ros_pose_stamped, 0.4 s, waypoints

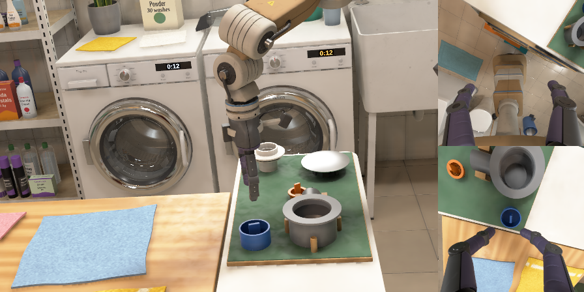R 503 -372 136, 0 0 -100, 29 96 0, 44, tips 0 -36 146, 0 24 147. L 283 -29 292, 0 0 -100, 0 -100 0, 126, tips 0 75 146, 0 -74 147. Base. Camera 934 606 711, -33 -85 -41, -91 40 -11
right_pose: {position: {x: 0.5031, y: -0.3722, z: 0.1359}, orientation: {x: -0.145, y: -0.989, z: 0.001, w: 0.000}}
right_gripper: {position: 0.0438}
right_thumb: {thumb_x: 0.0000, thumb_y: -0.0364, thumb_z: 0.1463}
right_index: {index_x: 0.0000, index_y: 0.0241, index_z: 0.1470}
left_pose: {position: {x: 0.2829, y: -0.0291, z: 0.2923}, orientation: {x: -1.000, y: 0.000, z: 0.001, w: 0.001}}
left_gripper: {position: 0.1261}
left_thumb: {thumb_x: 0.0000, thumb_y: 0.0746, thumb_z: 0.1460}
left_index: {index_x: 0.0000, index_y: -0.0741, index_z: 0.1465}
base: {forward: 0.0000, left: 0.0000, turn_left: 0.000}

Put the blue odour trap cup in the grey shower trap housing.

right_pose: {position: {x: 0.5039, y: -0.3729, z: 0.1092}, orientation: {x: -0.145, y: -0.989, z: 0.001, w: -0.001}}
right_gripper: {position: 0.0180}
right_thumb: {thumb_x: 0.0000, thumb_y: -0.0199, thumb_z: 0.1463}
right_index: {index_x: 0.0000, index_y: 0.0141, index_z: 0.1460}
left_pose: {position: {x: 0.2827, y: -0.0292, z: 0.2924}, orientation: {x: -1.000, y: 0.000, z: 0.001, w: 0.001}}
base: {forward: 0.0001, left: 0.0000, turn_left: 0.000}
